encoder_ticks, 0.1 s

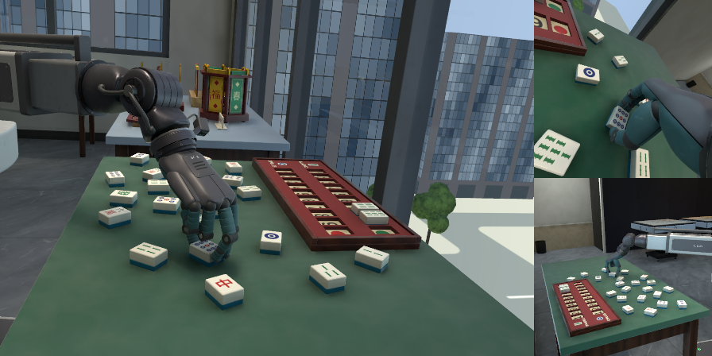R joints 27 93 84 -8 -57 14, 647 -313 23, 0 1 -100, 78 -62 -1, 37, tips 15 20 121, 24 72 123, 7 72 122, -8 30 74, -17 31 65. Torso joints 499. Base. Camera 698 -911 306, 4 96 -28, 100 -1 9
2357,3101,84,1959,1403,2205,37,15,20,121,24,72,123,7,72,122,-8,30,74,-17,31,65,499,0,0,2048

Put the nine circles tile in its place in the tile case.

2357,3111,85,1962,1393,2200,22,16,32,119,23,64,122,6,63,120,-8,29,70,-16,31,61,499,0,0,2048
